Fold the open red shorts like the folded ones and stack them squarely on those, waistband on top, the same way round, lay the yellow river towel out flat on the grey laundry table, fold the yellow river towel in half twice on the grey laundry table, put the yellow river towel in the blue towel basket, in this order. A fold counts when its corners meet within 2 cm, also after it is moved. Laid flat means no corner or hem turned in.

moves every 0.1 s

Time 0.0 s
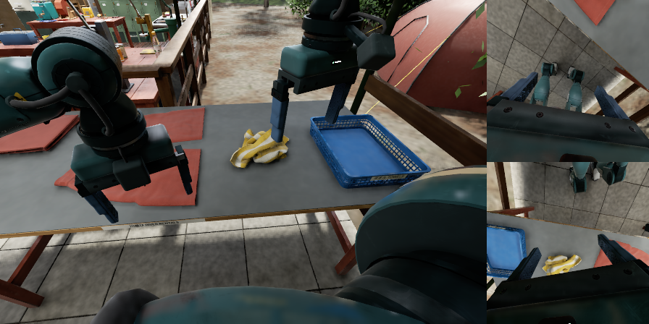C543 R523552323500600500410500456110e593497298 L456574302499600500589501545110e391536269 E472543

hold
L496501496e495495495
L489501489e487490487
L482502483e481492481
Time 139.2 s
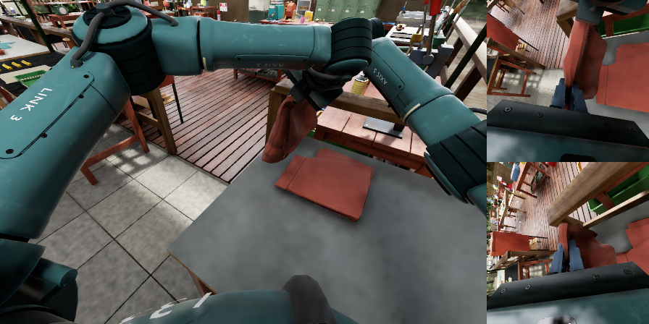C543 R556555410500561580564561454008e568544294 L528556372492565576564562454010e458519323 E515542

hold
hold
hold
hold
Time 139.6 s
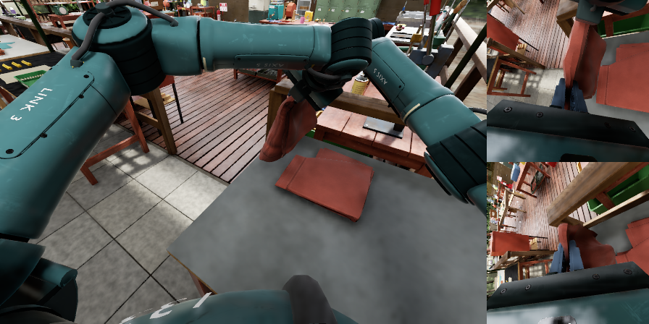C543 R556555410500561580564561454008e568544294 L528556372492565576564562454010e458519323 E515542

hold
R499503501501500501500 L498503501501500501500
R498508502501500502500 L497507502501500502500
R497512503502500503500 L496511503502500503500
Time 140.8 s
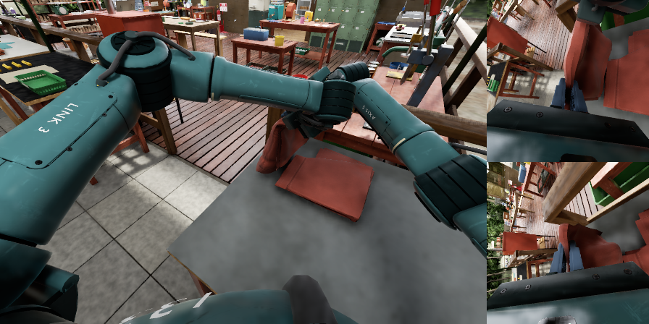C543 R554573412494554584557571459008e570557293 L526574374486558581557571459010e460527324 E515542

R503524498501500501500 L502524498
R504523497 L504523496
R506523496 L506523495
R508521494 L508521494
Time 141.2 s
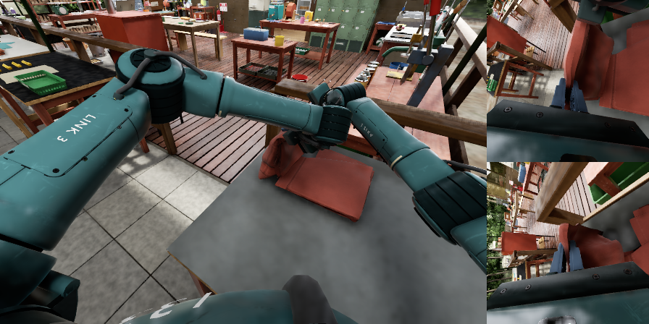C542 R555583411493554584557571459008e572563290 L527584373486557581557572459010e463532324 E515542

R509519493500500500500 L509519493499500499500
R511515492499500499500 L511515492
R511512492499500498500 L511512492499500498500
R512509492499500498500 L512509492
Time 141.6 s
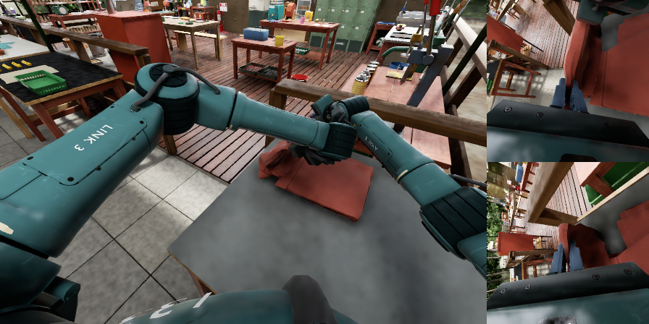C543 R560590407494554584558570458008e577567287 L532591370487558580558570459010e468536323 E515542

R511507492499500499500 L511507492499500499500
R511504492499500499500 L510505492499500499500
R509503494 L508503493499500499500
R505502496 L505501496
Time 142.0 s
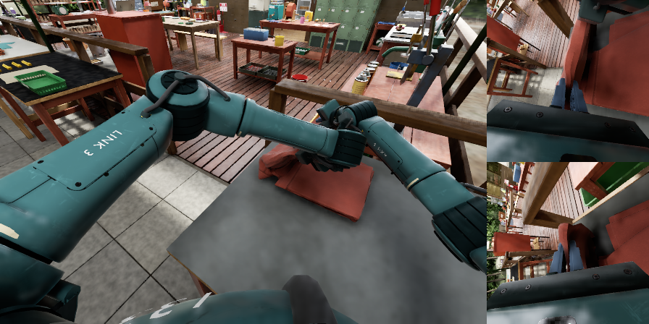C543 R564592404495556583559569458008e581570285 L536593367488559580559569458010e471538322 E515542

L502500499
R501499500
hold
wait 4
B500499500
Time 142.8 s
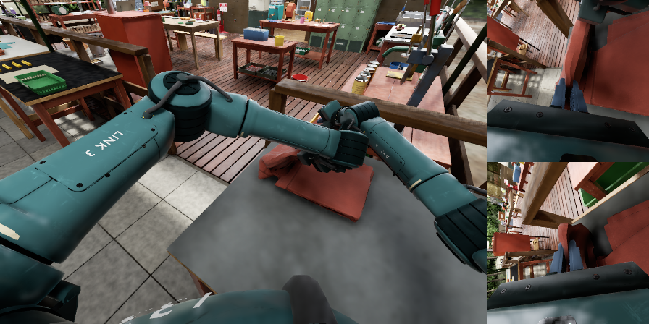C542 R565592404495556583559568458008e581570284 L537593366488560579559569457010e472538322 E515542

B498495500
R500500500 B496488500
B493480500
L501500499500500500500 B491473500
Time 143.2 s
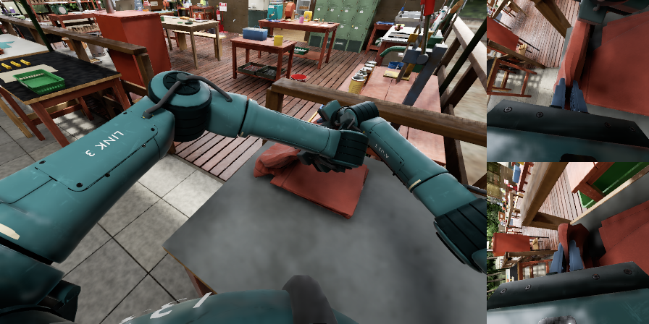C543 R565592404495556583559568457008e580570285 L537593366488560579559569457010e471538322 E515542

L501500499e498505501 B490469500
Le498505501 B489467500
B489467500
B489468500
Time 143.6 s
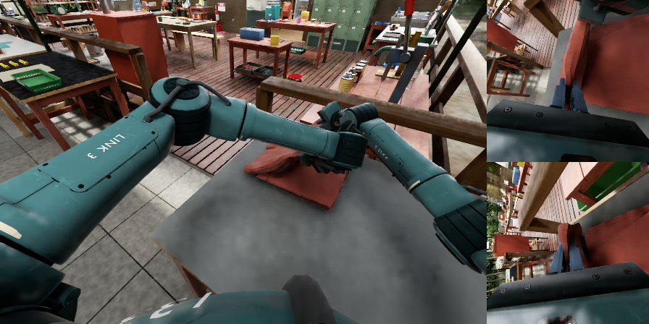C543 R565593404495556583559568458008e581570284 L537594366488560579559568457010e471540322 E515542

B490472499
B492477499
B495483500
B497490500
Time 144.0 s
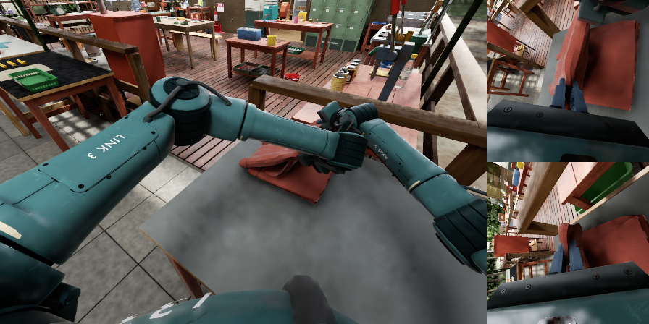C542 R564593404495556583559569458008e580570285 L536594366488560579559569457010e471540322 E515542

hold
hold
hold
hold
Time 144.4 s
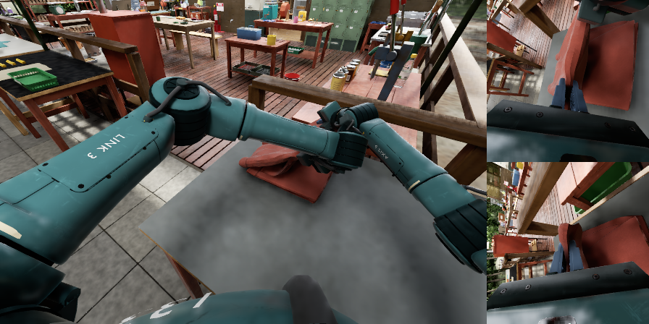C543 R565593404495556583559568458008e581570284 L537594366488560579559568457010e471540322 E515542

hold
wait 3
R502502498 L503502497
R505504495 L505504495500500499500
R508506493499500499500 L507506493499500499500
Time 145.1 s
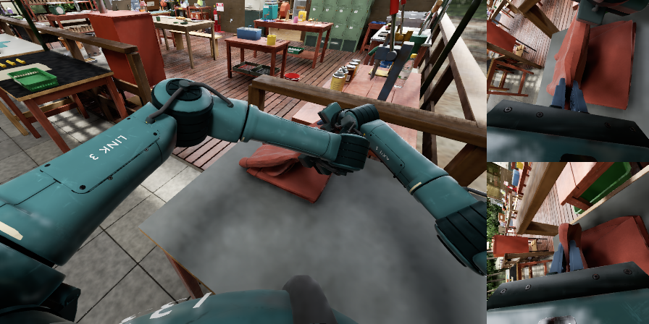C543 R565594403495556583559568458008e582571283 L537595366488560579559568457010e472540321 E515542

R508507492 L508507492499500499500
R508509492499500499500 L510508490499500499500
R510511491499500498500 L511510490499500499500
R511512491 L511512491499500498500
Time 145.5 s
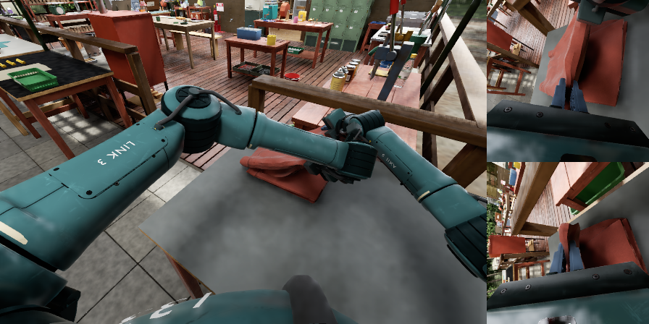C543 R569598399496557582561566456008e586573281 L541598362489561578561567456010e476543320 E515542

R511514491499500498500 L511514491499500498500
R511515492499500498500 L511515491499500498500
R511516492498500498500 L512516491498500498500
R511518492498500498500 L511518492498500498500
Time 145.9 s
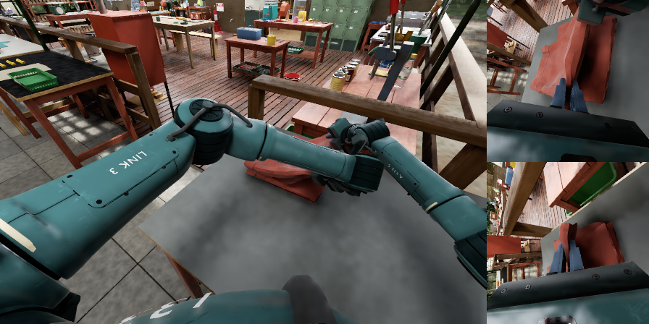C542 R574604396498559581563564455008e589576277 L546605358491563577563564455010e480547317 E515542

R510518493499500498500 L510519493499500498500
R509518494499500498500 L509519494499500498500
R507518495 L508518495
R505518496 L505518496
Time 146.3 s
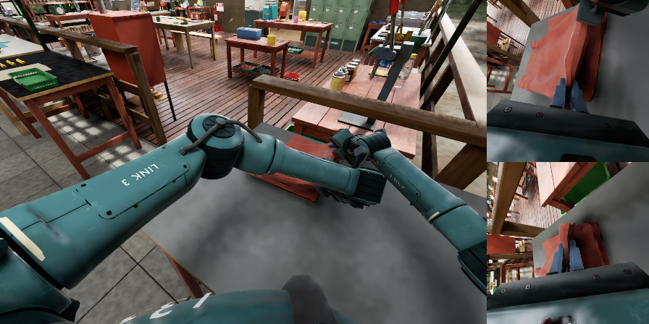C542 R577611393499560580564562454008e590579275 L550612356492565576564562454010e484552314 E515542

R503517497 L503516497
R501515499501500501500 L501515499501500501500
R499513500501500502500 L500513500
R499511501501500502500 L499511500501500502500
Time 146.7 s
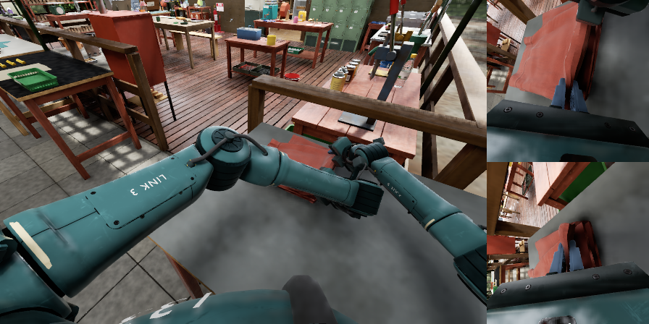C542 R578618393498560580564563455008e589581274 L551619355492564577563563455010e486556312 E515542

R498509501501500502500 L498509501501500502500
hold
R499502500
hold
R500501500
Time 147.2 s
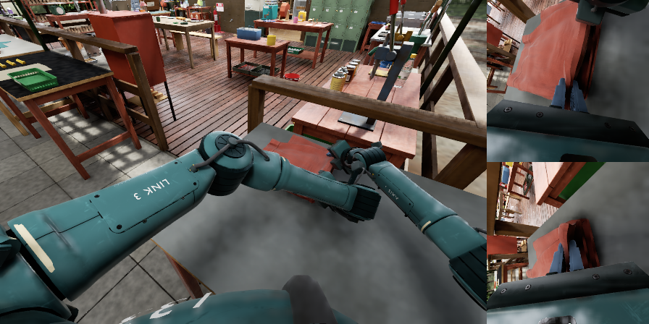C542 R578621393497559581562564455008e588582274 L550622355491563577562564455010e487558311 E515542

hold
hold
R500500500500500500522 L500500500500500500519
R500499500
R501498500 L501499500
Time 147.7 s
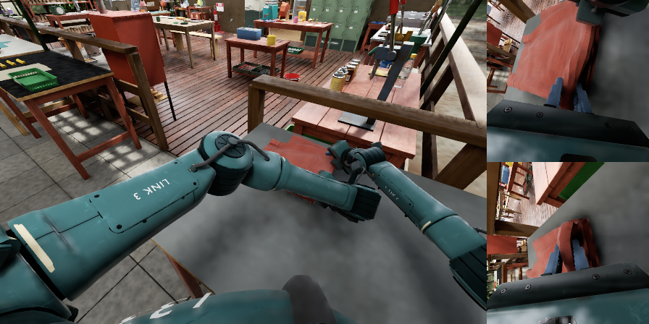C542 R578621393497559581562564455024e588582274 L550622355491563577562564455026e487557311 E515542

R502497500 L501498500500500499500
R502497500 L501497499
R501497500
L501498500499500500500
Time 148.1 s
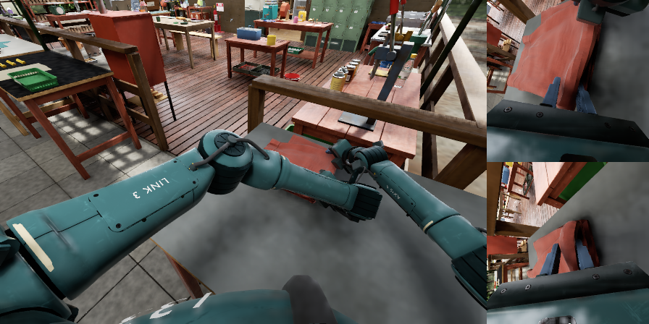C542 R578620393497559581562564455030e588582274 L551621355491563577563564455029e486557311 E515542

R500498500
hold
hold
hold
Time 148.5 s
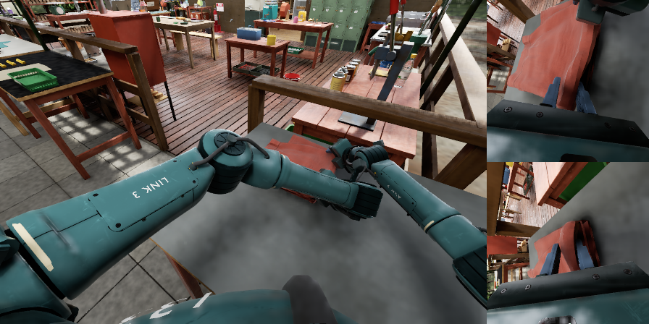C542 R578619393497559581562564455030e589582274 L551621355491564577563563455029e486557312 E515542

R507500496500500499500 L505500497499500498500
R513500491499500497500 L509499493498500497500
R518499488498500496500 L512499491498500496500
R519499487497500496500 L513499491498500496500
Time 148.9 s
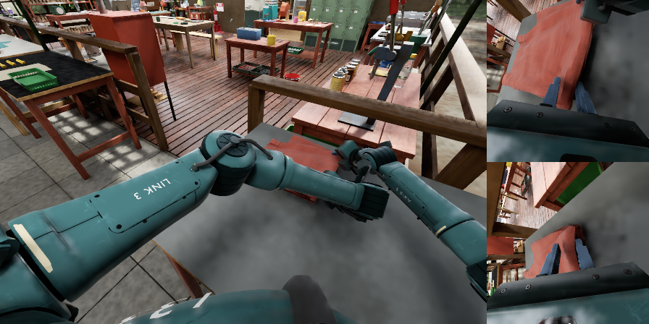C542 R583619390499560580564561454030e592582271 L554620353494566575565560453029e488557311 E515542

R521498484497500496500 L513499491497500496500
R522497482497500496500 L513499490497500495500e502504497
R523494480496500495500 L513499490496500494500
R523493478496501495500 L513498490496500494500
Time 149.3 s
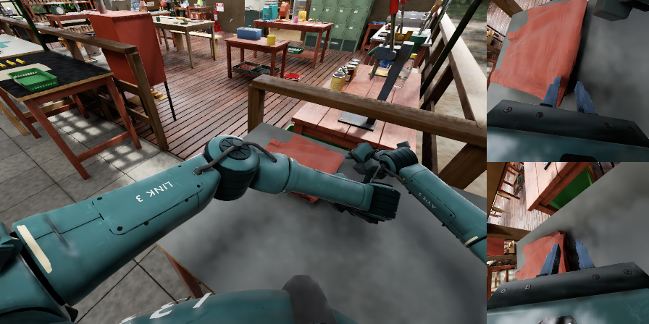C542 R593617381504564576569554451030e600581265 L560620348499570571570551450029e489558309 E515542

R521491476495502497500 L513497490496500494500
R519490474495504500500e520491483 L512497490496500493500
R518488473494507502500 L510497490495500493500
R517488472494509504500 L507496491495500493500
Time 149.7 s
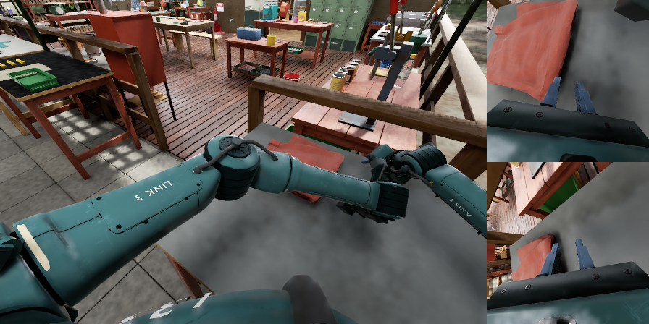C542 R601613369510570571564550442030e608578257 L565619343506575566574541447029e490557309 E515542

R516487471493509505500 L503494490495500493500
R516487469493509505500 L500493490495500493500
R515485468494509505500 L498491490495500493500
R513486468494509504500 L496488489496500493500
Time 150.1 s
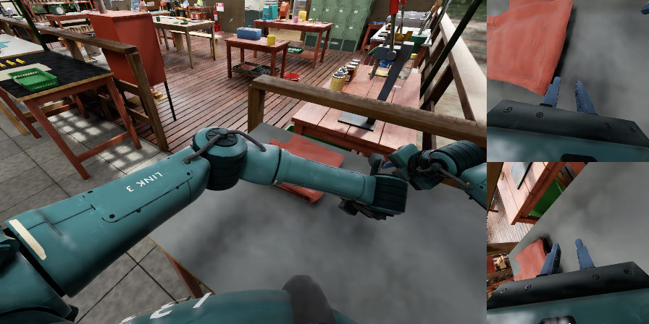C542 R606608357512576563554549431030e614575249 L565616340513578561578531445029e485556313 E515542

R511484468493508504500 L494486489496500494500
R510484469493508504500 L493485490496500494500
R509483470494508505500 L492484491496500494500
R506484470494508505500 L491484490496500494500
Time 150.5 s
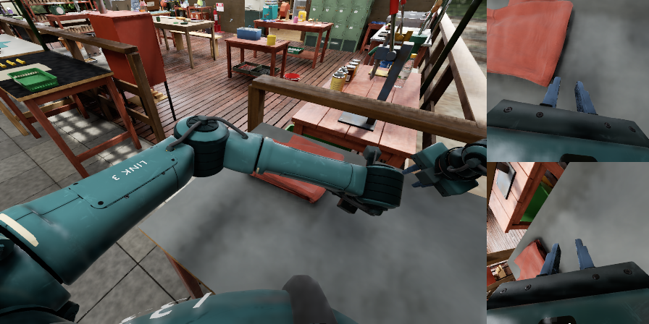C542 R611601342514583553540544420030e619570242 L561609335521580556580519443029e478553318 E515542

R504484471495507504500 L489484491496500495500
R503484473495507503500 L488483491496500495500
R502485475495506503500 L488484492497500495500
R500486477496505503500 L489485493497500496500
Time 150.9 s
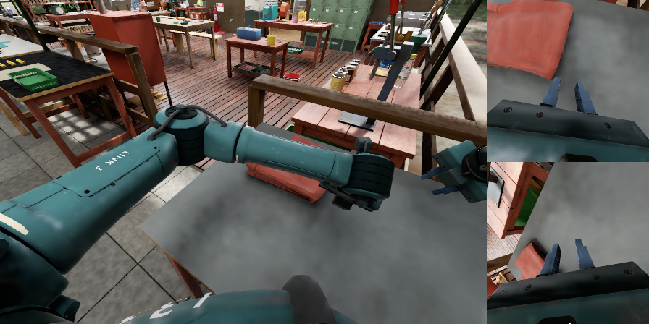C542 R612594331515588546530540414030e622566236 L556602331528581552581509442029e470551322 E515542

R500488479496505503500 L489487494497500497500e484499506
R500490482497504502500 L490488495498500497500
R499494490498502501500 L493494497
hold
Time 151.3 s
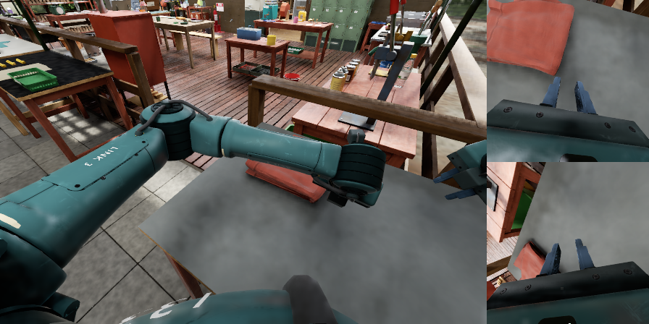C542 R611590325515589542525538411030e624563232 L553598329530581550581505442029e465550324 E515542

R500500500
hold
hold
B500501494
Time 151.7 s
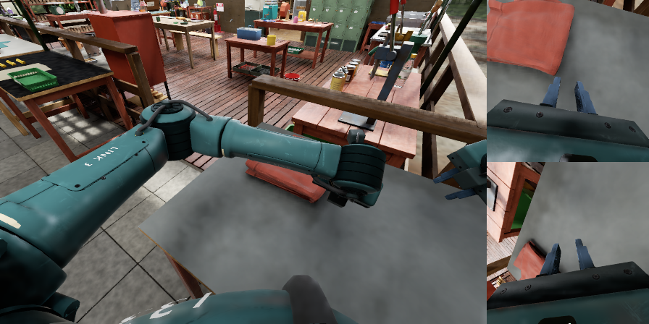C542 R611590324515590542525538411030e624563232 L553598329530581550581505442029e465550324 E515542

B500502483
B500503471
B500504459
B501506449
